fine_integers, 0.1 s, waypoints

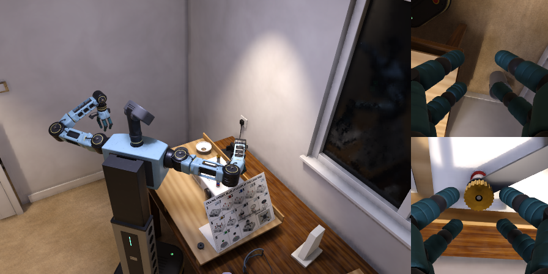R 352 -503 231, 0 0 -100, 62 78 1, 37, tips 19 -26 131, 19 27 131, -19 26 131, -19 -26 131. L 330 371 400, 0 0 -100, 49 87 0, 28, tips 19 22 131, 19 -22 131, -19 -21 131, -19 21 131. Base. Camera -1129 -682 1607, 77 20 -60, 27 -96 3
35214,-50298,23123,10378,29620,70,3677,1891,-2637,13063,1857,2660,13093,-1857,2608,13062,-1857,-2605,13059,33048,37113,39980,8029,30364,39,2776,1864,2205,13073,1857,-2191,13075,-1857,-2130,13065,-1857,2147,13078,0,0,0

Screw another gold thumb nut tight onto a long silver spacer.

35675,-48849,23133,-2459,31314,71,3683,1895,-2617,13059,1857,2679,13061,-1857,2640,13068,-1857,-2637,13065,33031,37115,39976,8039,30420,-10,2860,1864,2241,13071,1857,-2248,13075,-1857,-2166,13074,-1857,2028,13025,-1,-3,-3
